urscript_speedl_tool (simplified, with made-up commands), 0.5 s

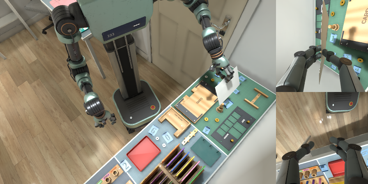R -273 961 346, 0 100 0, 91 0 42, 41, tips 0 -30 145, 12 28 147, -12 28 147. L 412 864 547, 45 75 -49, -50 66 55, 0, tips 0 8 145, 12 -5 146, -12 -5 146. Base. Camera 1069, -8 87 49, 100 10 0

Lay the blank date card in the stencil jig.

right: speedl(in_tool([-0.001, -0.002, 0.001, 0.00, 0.00, 0.00]), a=5)
right: rq_move(171)
right: set_thumb([0.000, 0.000, 0.000])
right: set_index([0.000, 0.000, 0.000])
right: set_middle([0.000, 0.000, 0.000])
left: speedl(in_tool([0.156, 0.112, -0.020, 0.05, 0.01, 0.01]), a=5)
left: rq_move(255)
left: set_thumb([0.000, 0.000, 0.000])
left: set_index([0.000, 0.000, 0.000])
left: set_middle([0.000, 0.000, 0.000])
set_base([0.000, 0.000, 0.000])
